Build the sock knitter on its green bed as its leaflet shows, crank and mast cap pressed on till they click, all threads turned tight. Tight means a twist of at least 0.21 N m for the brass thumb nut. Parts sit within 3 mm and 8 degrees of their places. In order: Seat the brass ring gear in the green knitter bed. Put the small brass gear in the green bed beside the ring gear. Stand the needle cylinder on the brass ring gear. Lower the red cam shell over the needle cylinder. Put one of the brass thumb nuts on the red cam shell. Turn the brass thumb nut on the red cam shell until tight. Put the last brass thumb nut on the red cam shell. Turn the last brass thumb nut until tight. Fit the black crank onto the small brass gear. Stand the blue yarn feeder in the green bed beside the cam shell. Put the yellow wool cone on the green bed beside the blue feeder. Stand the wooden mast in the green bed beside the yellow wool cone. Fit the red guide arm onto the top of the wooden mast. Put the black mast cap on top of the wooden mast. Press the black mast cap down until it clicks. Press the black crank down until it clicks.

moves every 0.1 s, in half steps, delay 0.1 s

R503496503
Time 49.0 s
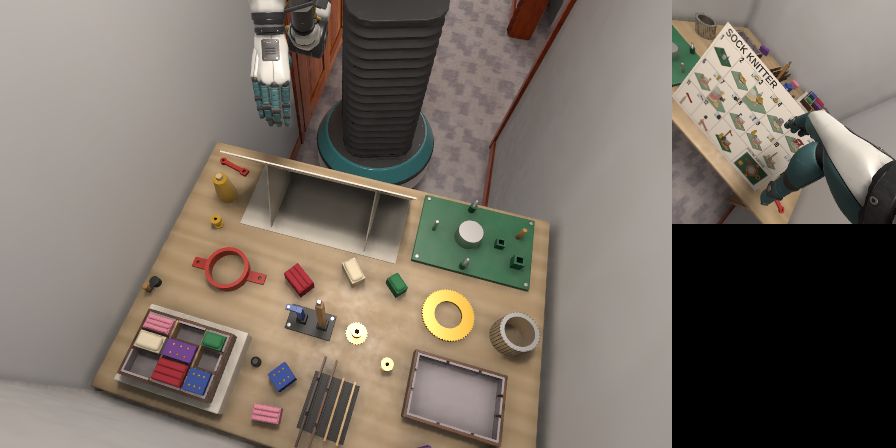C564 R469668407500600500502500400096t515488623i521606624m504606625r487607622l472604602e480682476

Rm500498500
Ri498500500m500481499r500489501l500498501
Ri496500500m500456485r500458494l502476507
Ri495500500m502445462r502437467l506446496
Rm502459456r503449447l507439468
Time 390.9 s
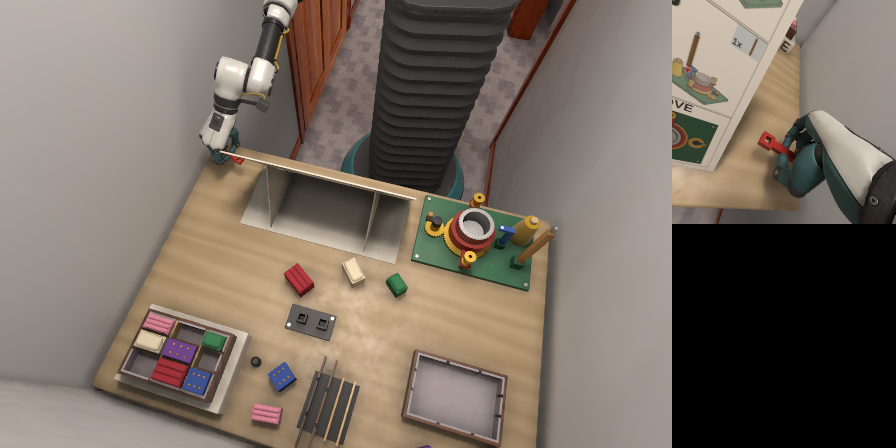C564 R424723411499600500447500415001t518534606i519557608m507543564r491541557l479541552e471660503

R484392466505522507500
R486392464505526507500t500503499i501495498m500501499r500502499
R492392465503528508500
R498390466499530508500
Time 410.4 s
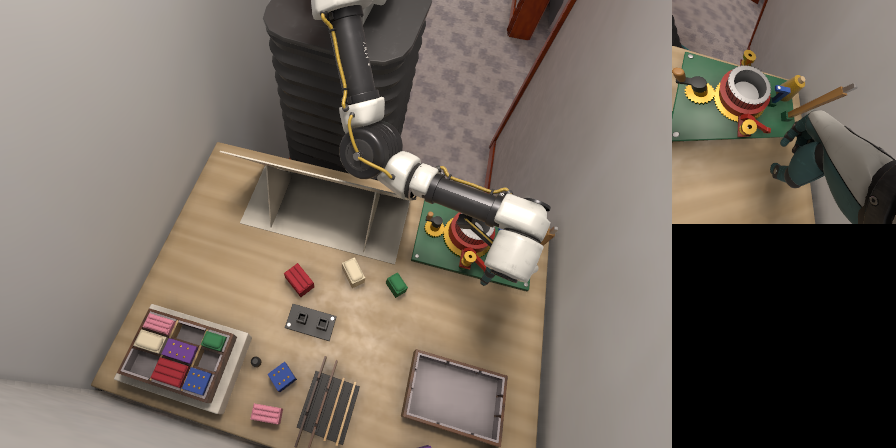C564 R581708321490598482574519564017t515524625i515569625m507543575r490540567l479539559e513657367

R519518549500466487500
R519518549502468488500
R516510539501476490500
R513506530501482492500
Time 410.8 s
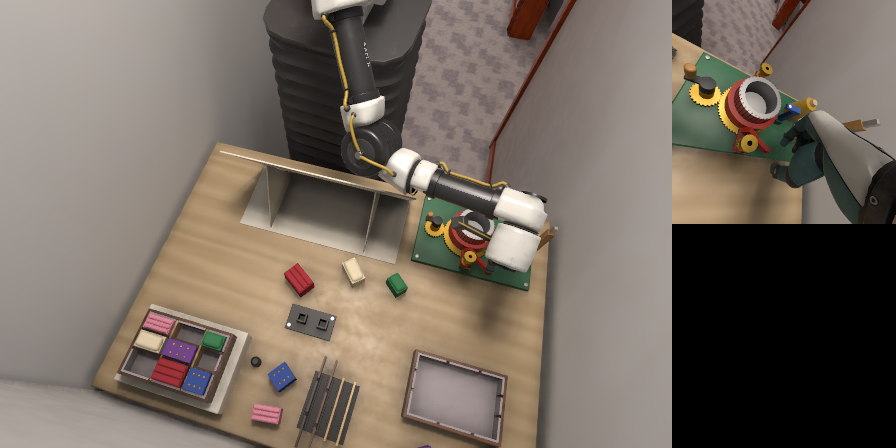C564 R586713331504598482557513581017t515524625i515569625m507543575r490540567l479539559e515661371

R506500515
hold
R499496502
hold
R499498502t500502499r500500499
R497510501501496503500t500507498i500496499m500500499r500500498
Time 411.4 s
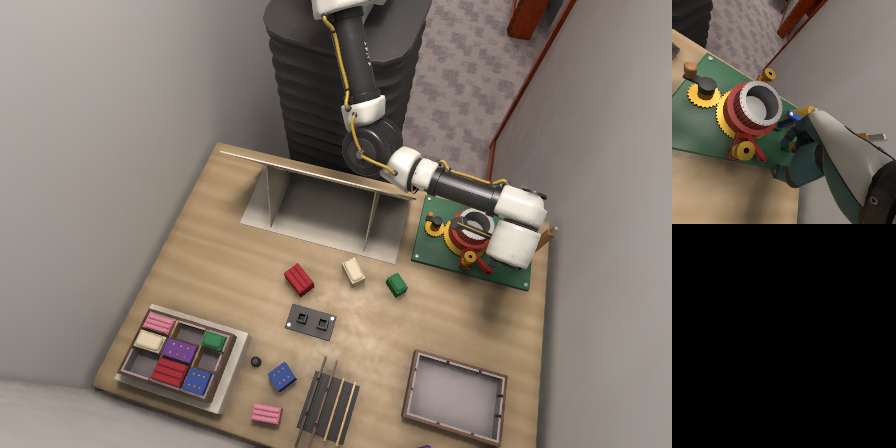C564 R587714333506598482555512583017t515524625i515569625m507543575r490540567l479539559e515661372

R498524499503490503500t500503500i500497500r500500499
R499536497505488504500t500503500
R498540499503490503500t501506499i501495499m500500497r500500497l500500498
R497540501501494503500t500499500i500501500m499500501r500500501l500500501
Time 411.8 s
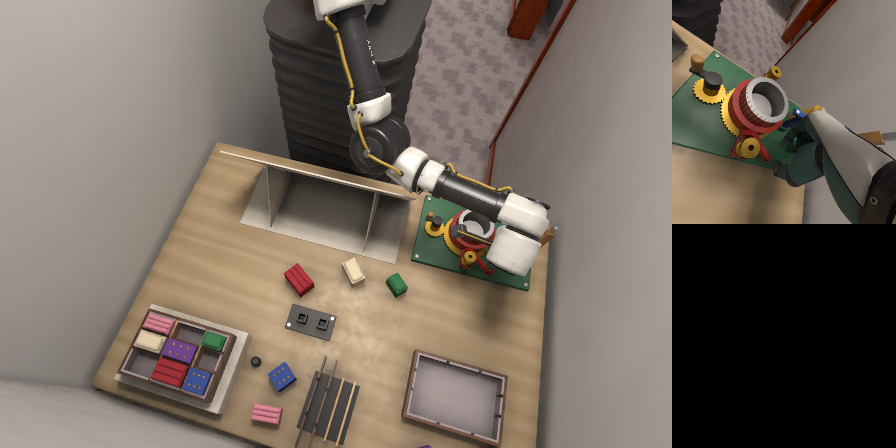C564 R587719332505599485550511586011t515528624i515566625m507543574r490540565l479539559e520660372

R499536504i499501501l500500501
R499528504i499502501r500500502
R499524504
R499518504m500501500
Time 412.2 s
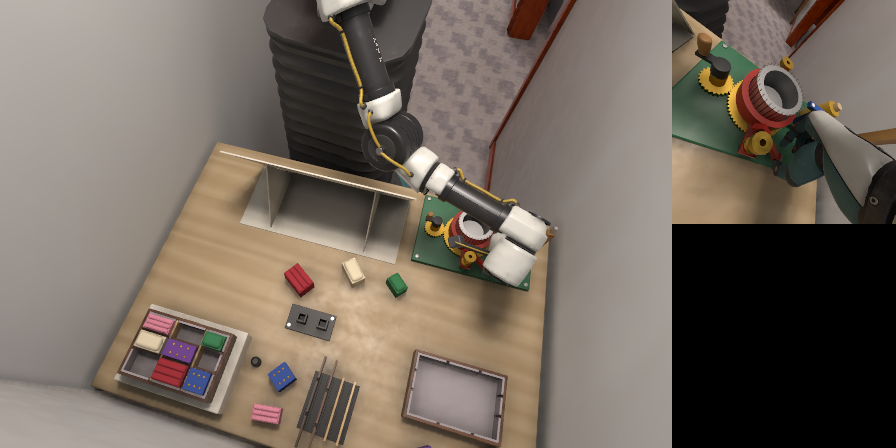C564 R587727332505599486547511587012t515528624i515567626m506543574r490540566l479539560e525659373

R499514504
hold
hold
hold
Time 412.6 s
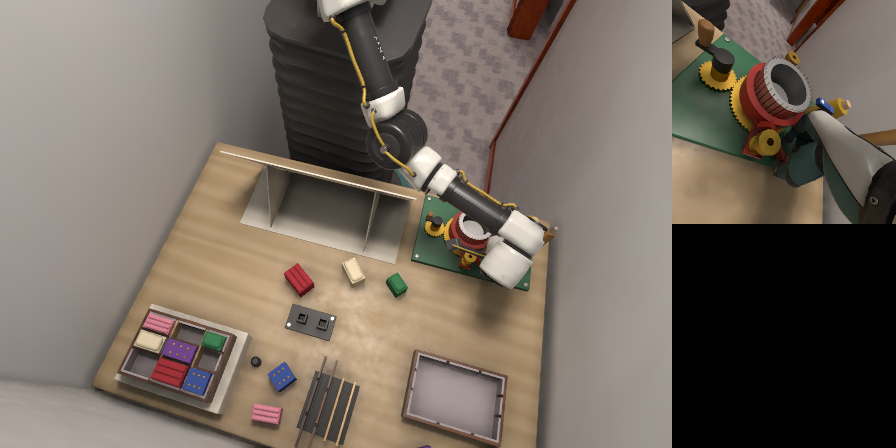C564 R587731332505599486547511587012t515527624i515566626m506544574r490540566l479539560e526658374

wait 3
Rt500504500i500495500
hold
Ri501494500
Rt500503500i501494500
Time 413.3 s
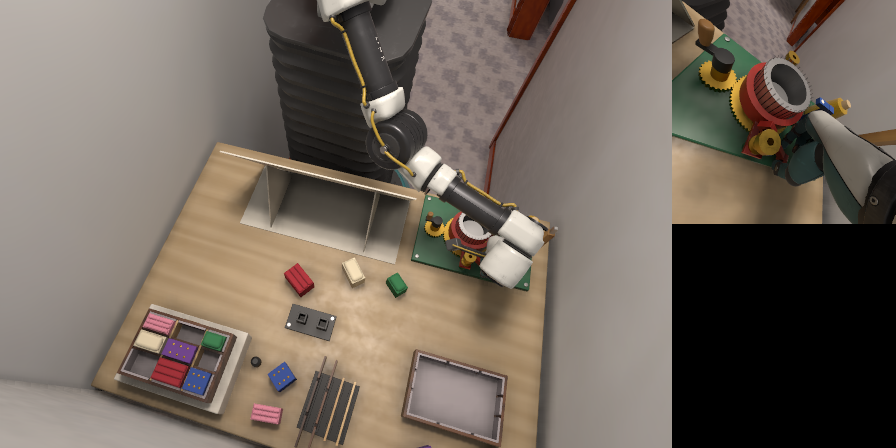C564 R587730332505599485547511587008t515530624i515563626m506544574r490540566l479539560e526659374

Rt500503500i501494500
Ri500494500
Rt499503501i500494500
Rt500501501i500497500
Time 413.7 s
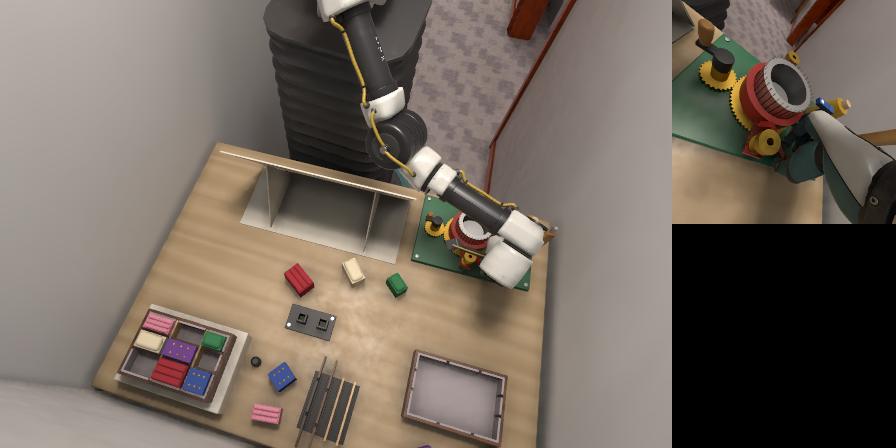C564 R587730332505599485547511587002t515533624i516557626m506544574r490540566l479539560e526659374

Rt501509497i502489496m500500499r500500499l500500499
Rt502520492i504479490m500500497r500500497l500500497
Rt503529487i505475486
Rt503529487m500500497r500500497l501500497
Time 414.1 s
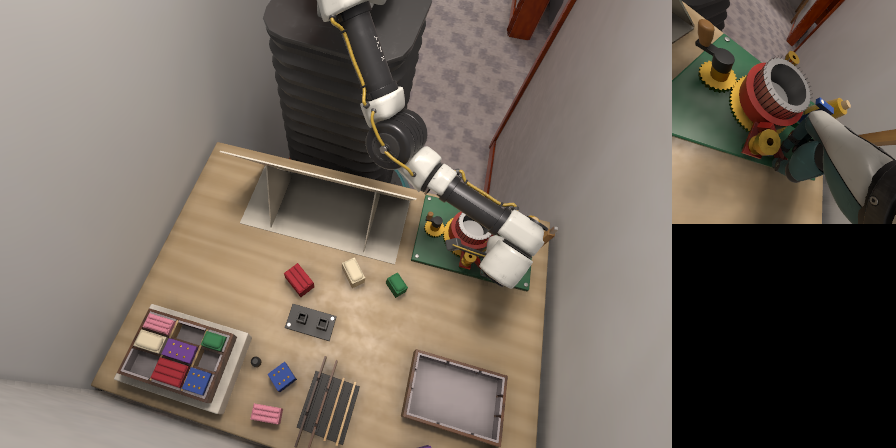C564 R587730332505599485548511587000t515533625i517552626m506544573r490540565l479539559e526658374

Rt503529488i505472486m500500497r500500497l501501498
Rm500500497r500500497l501501498
Rt504527489i505470485m500500497r500500497l500500498
Rm500500497r500500497l500500498
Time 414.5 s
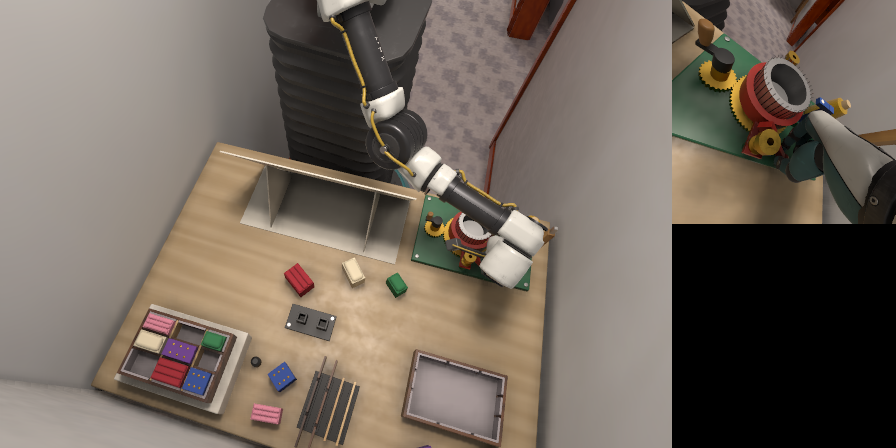C564 R587730332505599485548511587000t514536624i517555626m506544569r490540561l479540555e526659374

hold
R499492502m500500497r500501498l500501498
R499486502
R499478502i505469484m500500497r500501498l500501498
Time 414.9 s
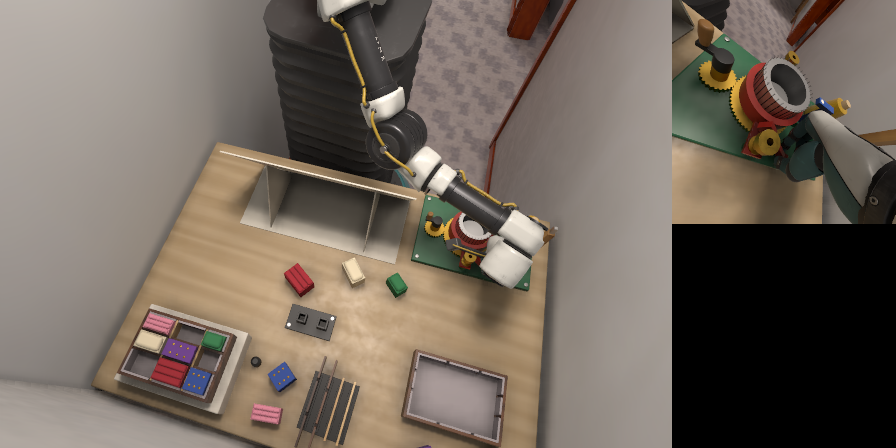C564 R587730332505599485548511587000t514536624i517555626m506544566r490540558l479540553e526659374

R499470502
R501464503
R499462502t506527488m500501499r499502499
R498454499
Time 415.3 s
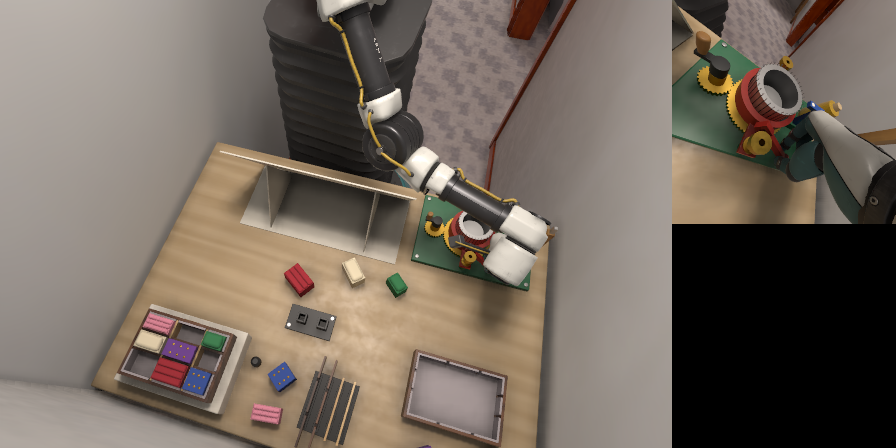C564 R587725332505599485548511587000t514536624i517555626m506544563r491541557l478541551e524659373

R494444494
R492442491
R494452494
R495466496
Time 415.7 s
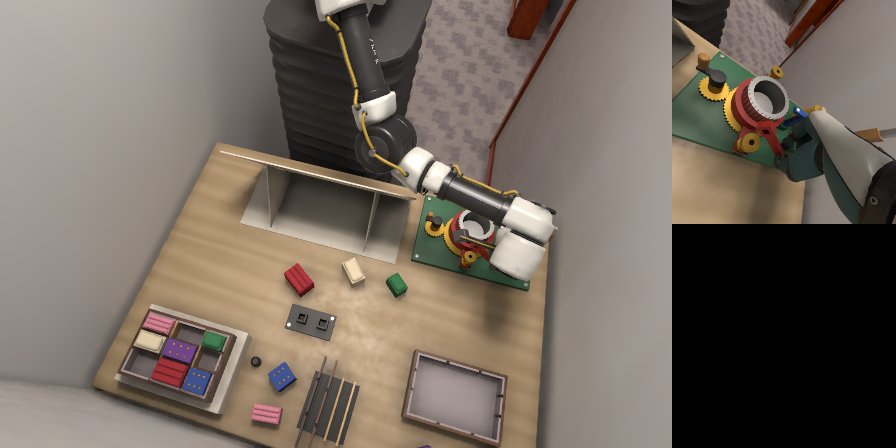C564 R586715330505599485548511587000t515536624i517554626m506545562r490543556l478541551e520658370

hold
hold
hold
R492494491501506504500
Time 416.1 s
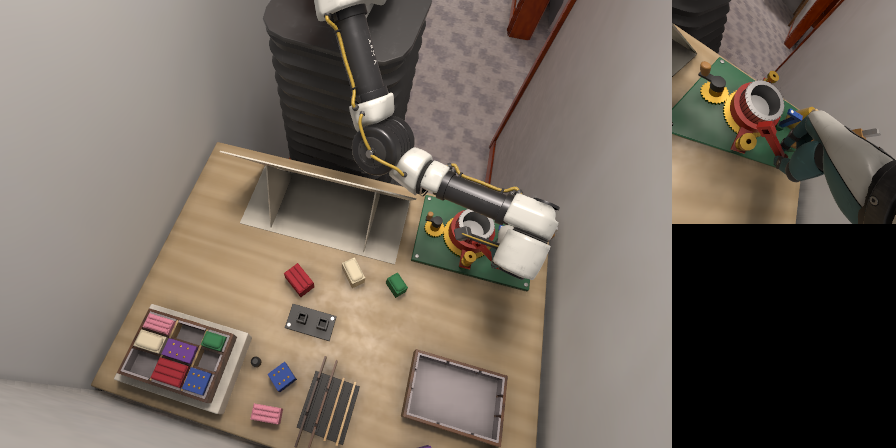C564 R586712330505599485548511587000t515536624i517554626m506545562r490543556l478541551e520658370

R482490477501512509500
R471486461499520515500
R465484452501526517500
R462482449500532519500
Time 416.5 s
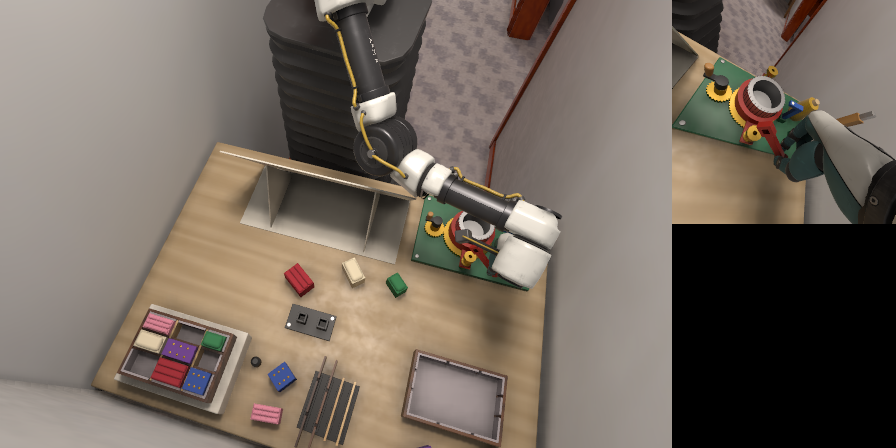C564 R582711324496599486555514582000t515536624i517554626m506545562r490543556l478541551e520655368

R464478450500534519500
R465478454500534519500
R467476459500534519500
R470476464500536519500
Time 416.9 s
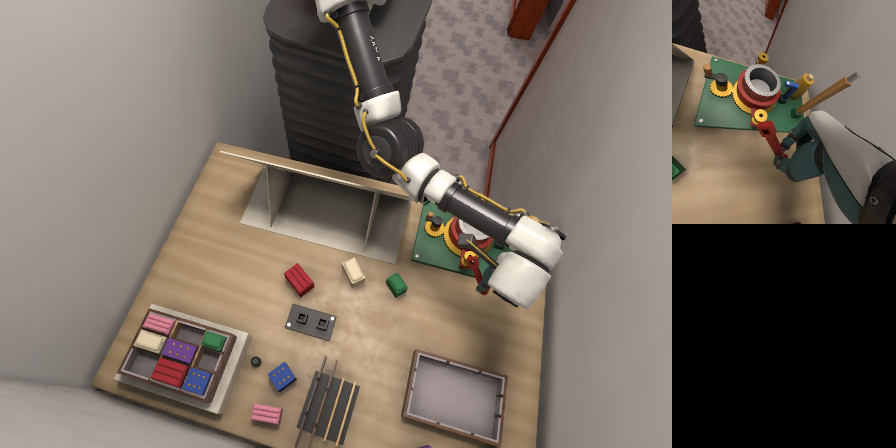C564 R573707312478597490573523565000t515536624i517554626m506545562r490543556l478541551e522649363

R473476468498536518500
R474476470499536516500
R475476473499536516500
R478478478499536516500
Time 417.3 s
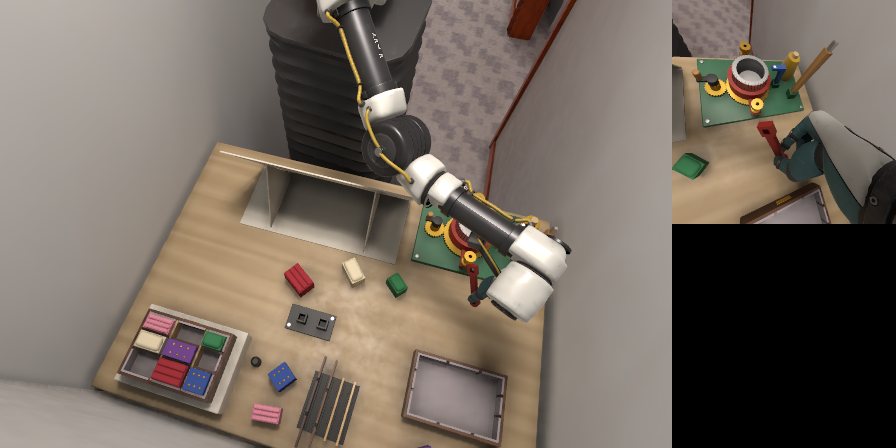C564 R568703306466594497582532547000t515536624i517554626m506545562r490543556l478541551e524645361

R483480482499536516500
R484480486497536516500t506527488
R487478487497536516500
R489482490497536516500
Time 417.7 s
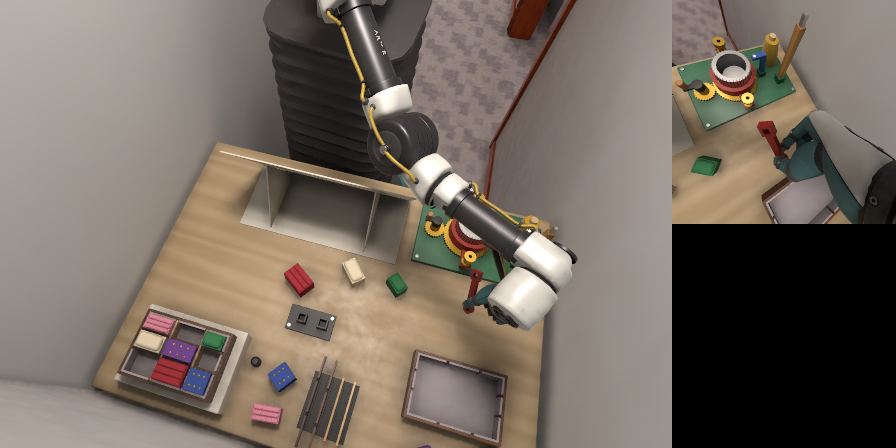C564 R564699302454589507588543521000t515536624i517554626m506545562r490543556l478541551e526641359

R492482493497536516500
R492484497495536515500
R494486498495536515500
R496488501495536515500
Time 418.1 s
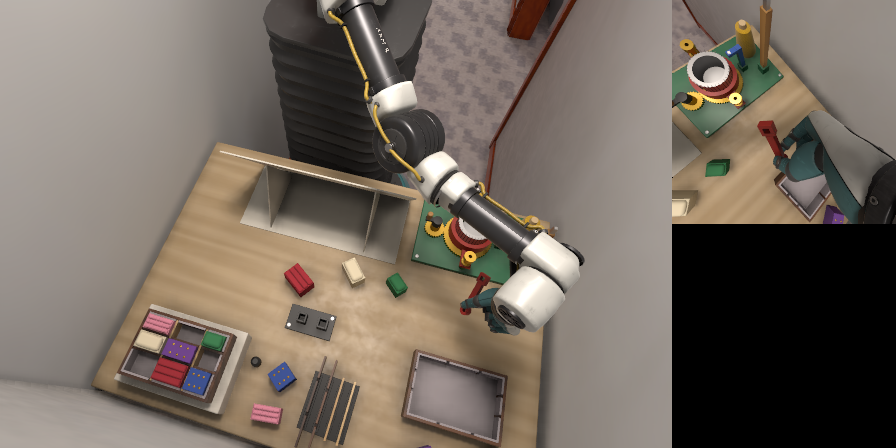C564 R563697300449584517586552500000t516536624i517554626m506545562r490543556l478541551e528639358

R499490502493536515500
R501492504493534515500
R500494506493534515500
R503496509490536516500
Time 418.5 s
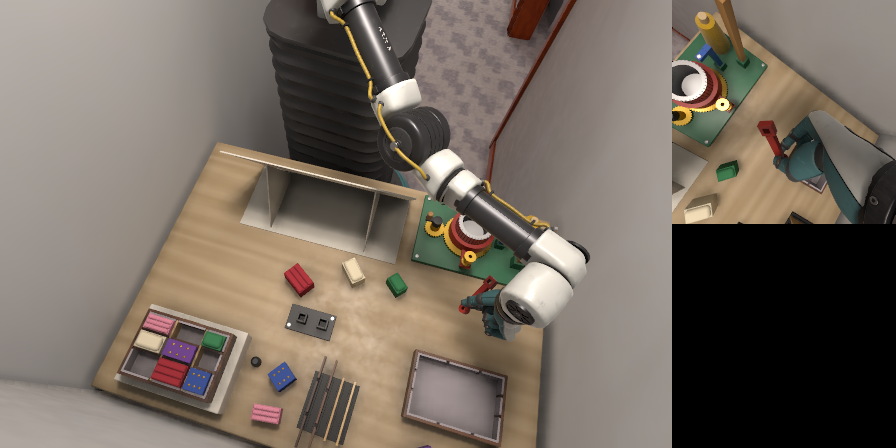C564 R563696300446580527577560477000t516536624i517554626m506545562r490543556l478541551e530639359

R502500511490536516500
R504504514491534514500
R503506516489534513500
R502510520489534515500
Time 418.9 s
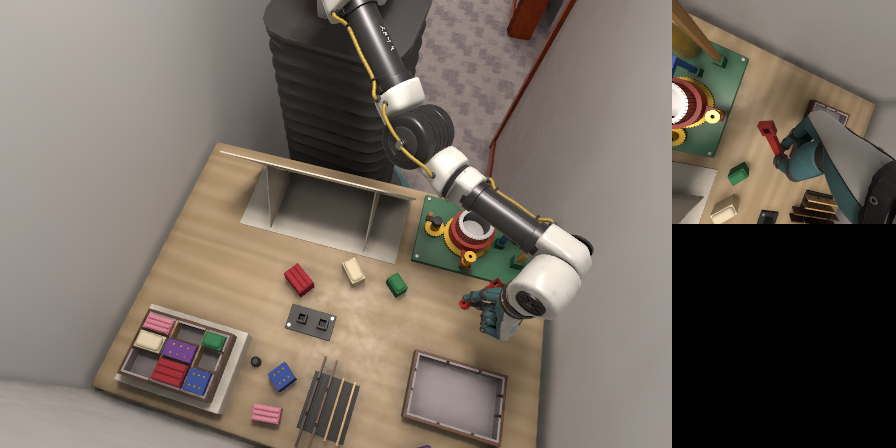C564 R564697302446576536561565455000t516536624i517554626m506545562r490543556l478541551e532640361

R499514523489536515500
R497520527489534515500
R495524528486534516500
R492528531486534516500
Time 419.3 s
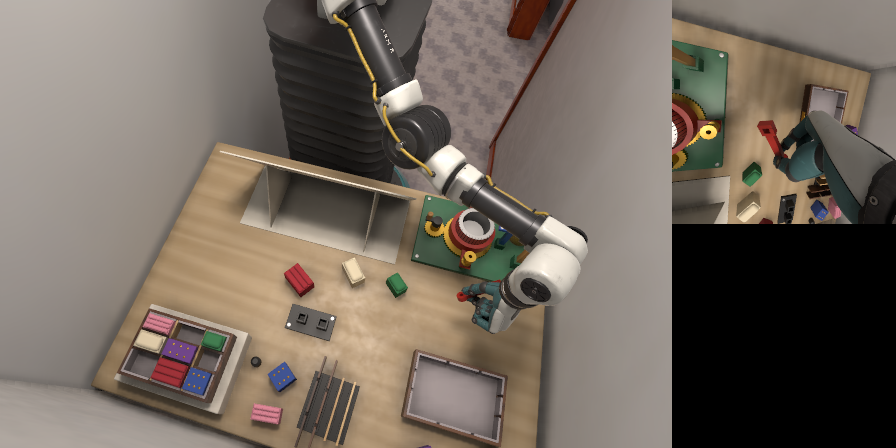C564 R564701306447573543541566437000t516536624i517554626m506545562r490543556l478541551e533645365

R488532536486534516500
R480536540486532516500
R475544544487532519500
R465550547487532519500
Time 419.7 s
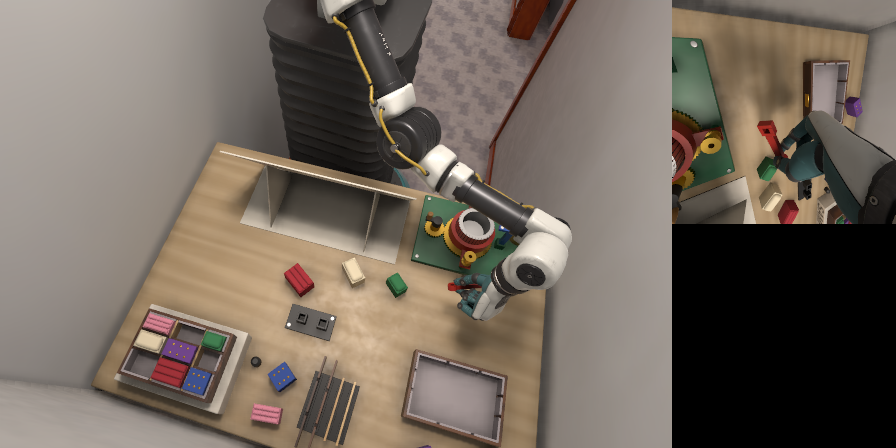C564 R560710314450571549513562422000t516536624i517554626m506545562r490543556l478541551e530654371

R460554550487532519500
R457556545490526518500
R464556537493518515500
R478556522497510509500
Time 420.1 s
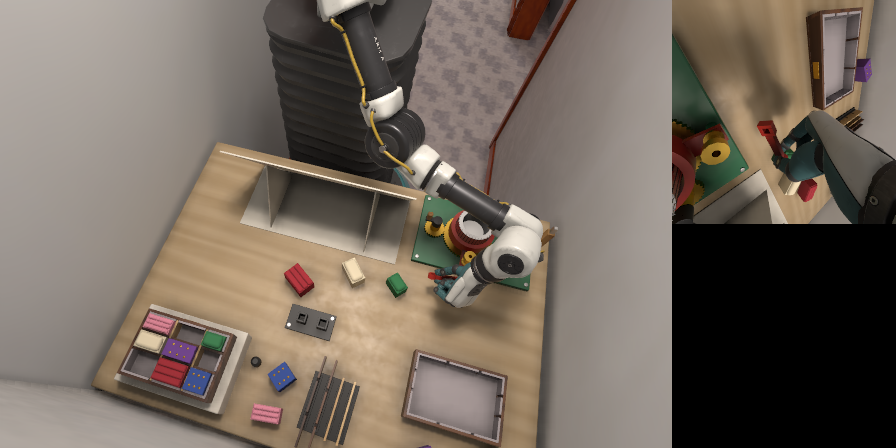C564 R553720322451569553492557418000t516536624i517554626m506545562r490543556l478541551e526660376

R492552510
R499544504
R499538502
R499526502
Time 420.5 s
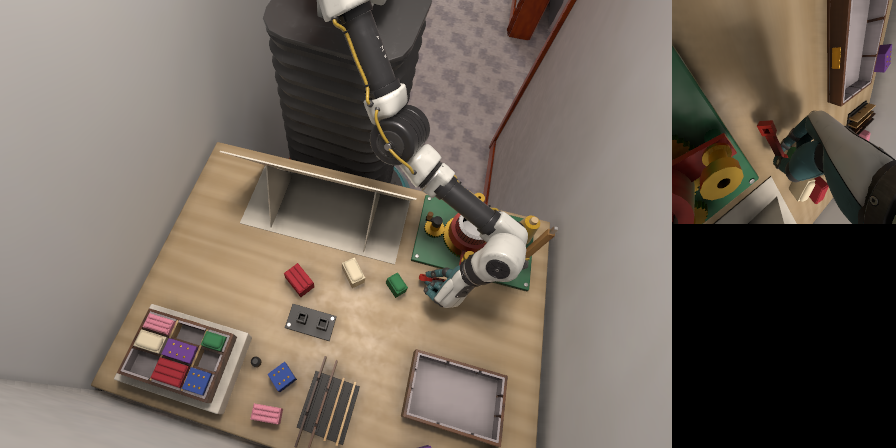C564 R552732324450568554488556418000t516536624i517554626m506545562r490543556l478541551e530660378

R499516502
R499506504t507527488
hold
R499496504498500499500
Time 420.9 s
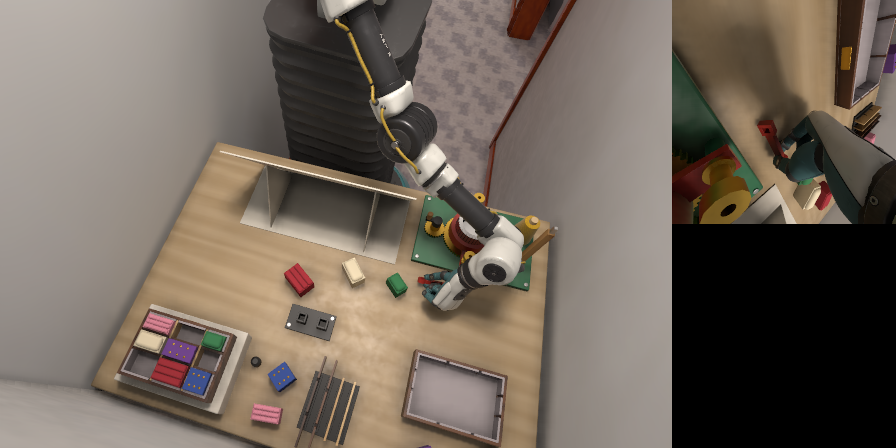C564 R552735324450568554488556418000t517536624i517554626m506545562r490543556l478541551e532659379

hold
Rt503527488
Rt502521492i504477489
R501494504t500507498i501492497
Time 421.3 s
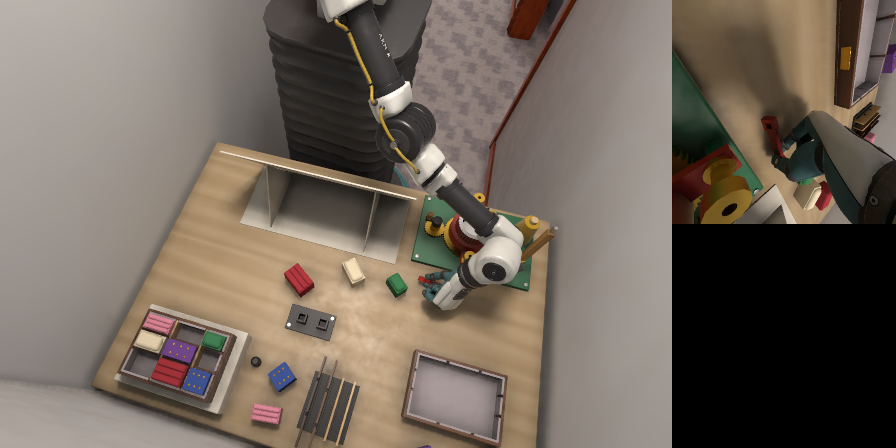C564 R552735324451569553488555418000t519535624i517554626m506545562r490543556l478541551e531660379

R500494506t500499500i500501500
R500492506t500497500i500503500
R499492502t500499500i501500500
R498492499t500498500i500501500
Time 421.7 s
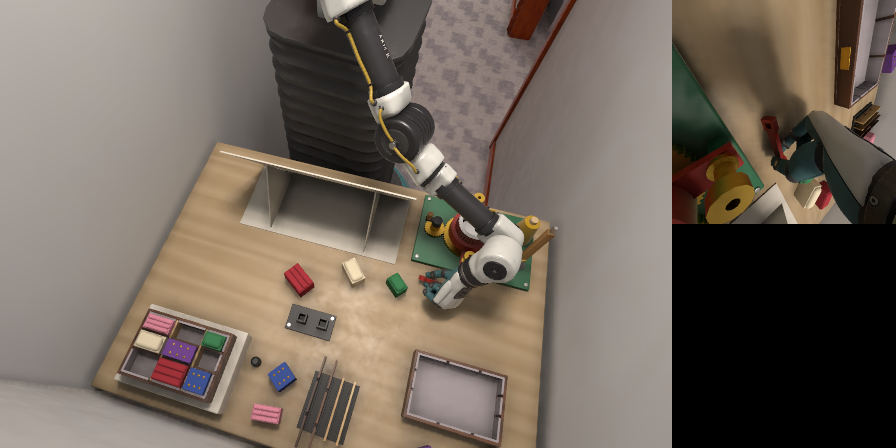C564 R552734325451569553488555418003t518533624i516557626m506545562r490543556l478541551e531660379

R497490497t500495500i499507500m500500501r500500501l500500501
R497490497t498491500i498513499m500499505r500500503l500500503
R497490497t498496500i499507499m500499504r500499503l500499503
R499492497t497496500i499507499m500499507r500498506l501498505
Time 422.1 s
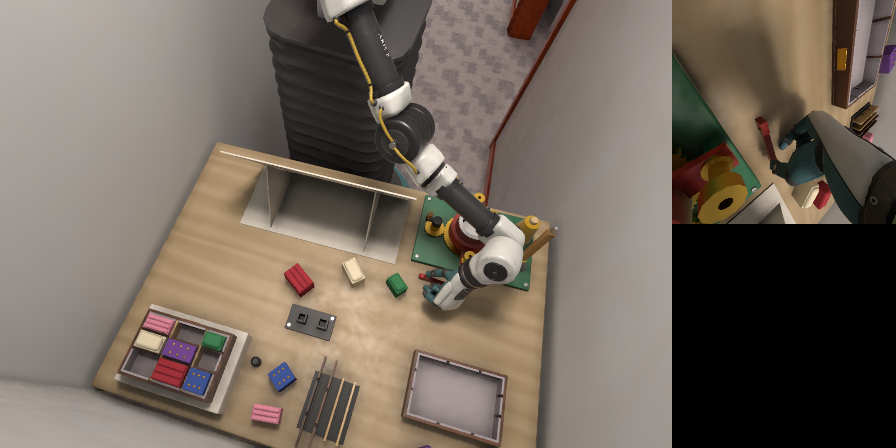C564 R552733323451569553488555418014t517526624i515566626m506544566r490542559l478541553e531660378

R499488497m500500504r500498505
R497478495m500501504r500500504l500500503
R497466495498500499500m500500502r500500502l500500502
R499462496491502495500m500500502r500500502
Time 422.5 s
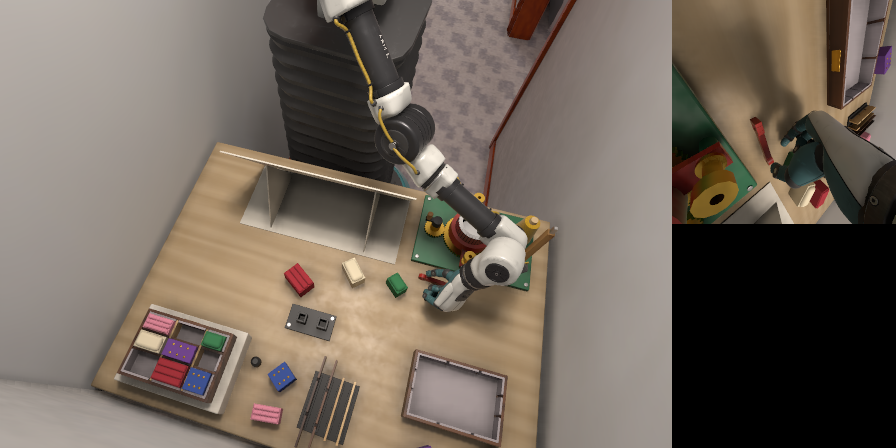C564 R552731322451569553488555418017t515525624i515570625m506544571r490541563l478540557e531659378

R501464498484504492500m500500502
R501472503473506491500m500500502r500500502l501500501
R504480506468506489500m500500502
R506484508465506486500
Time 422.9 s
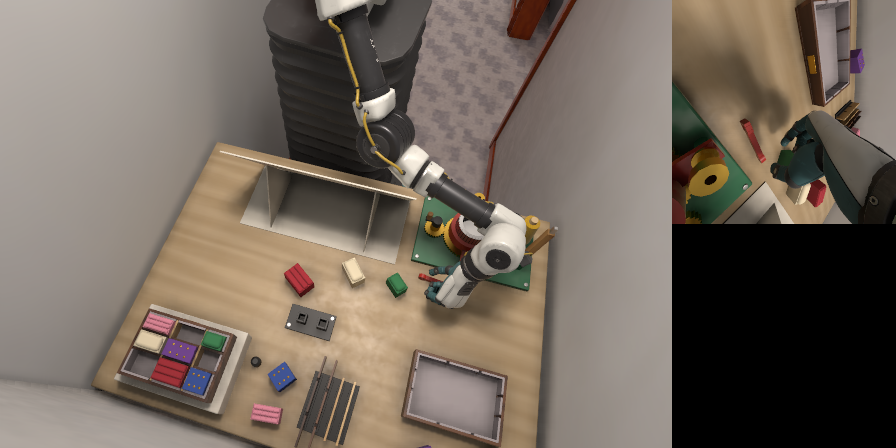C564 R553725321457580542489541410017t515524624i515570625m506544573r490541566l479540559e519666381

R508484509465506486500m500500501
R506486508465506486500
R508486507465506486500
R506486506467506487500
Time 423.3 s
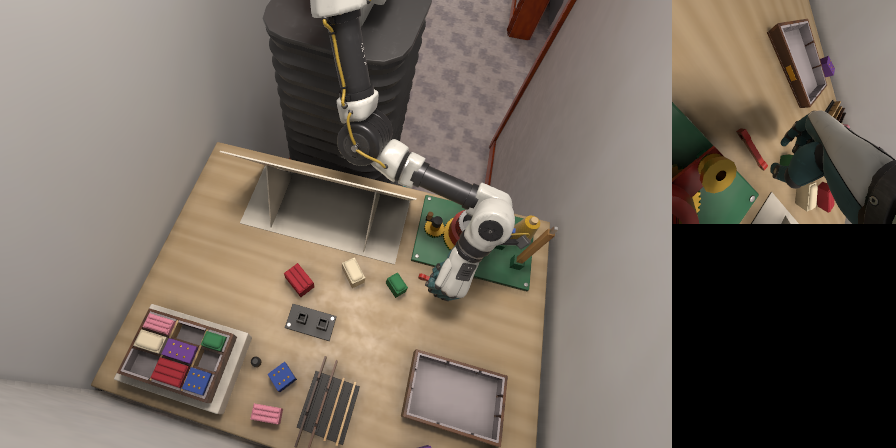C564 R554723321466591524488521403017t515524624i515570625m506543574r490541566l479540559e512671385

R506488508469506485500
R504490508476504490500
R503492505483504494500
R503494503491502497500
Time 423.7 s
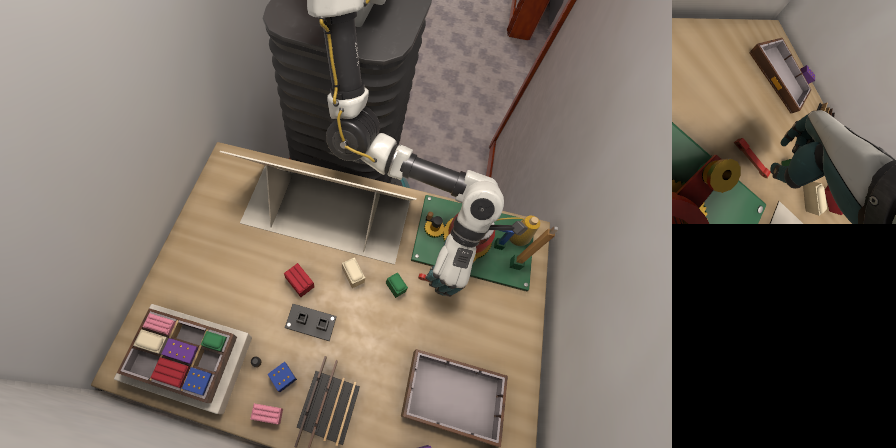C564 R556722322475597506486503401017t515524624i515570625m506543574r490541566l479540559e506675391

hold
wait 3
R500498500
hold
R500498500
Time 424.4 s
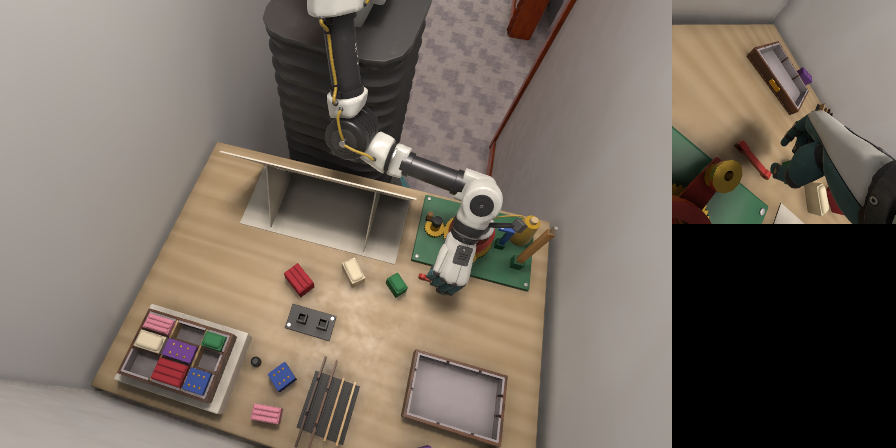C564 R556722322476597504485500401017t515524624i515570625m506543574r490541566l479540559e506675392

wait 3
Rt500499500i500501501
Rt499491501i499510502
Rt499479502i499523502
Rt500469499i500530498
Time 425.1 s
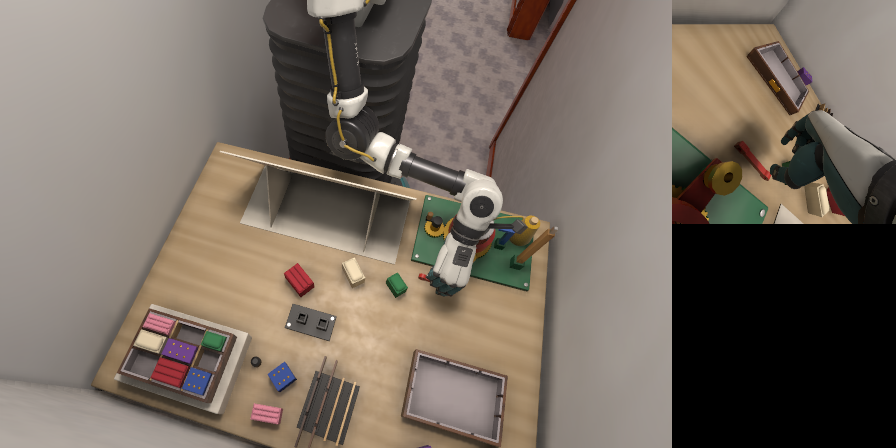C564 R556722322476597504485500401032t514515626i514581628m506544574r490541566l479540559e506675392

Rt501472497i501524496
hold
hold
hold
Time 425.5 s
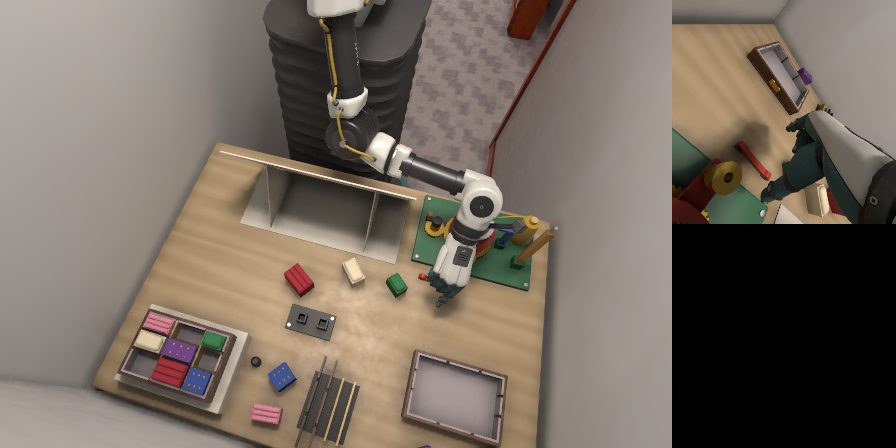C564 R556722322476597504485500401069t515489623i515603625m506544574r490541566l479540559e506675392

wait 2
Rt500505501i500498501
Rt500516501i500488501
Rt500516500
Rt500513496i500488496
Rt500510490i500489488
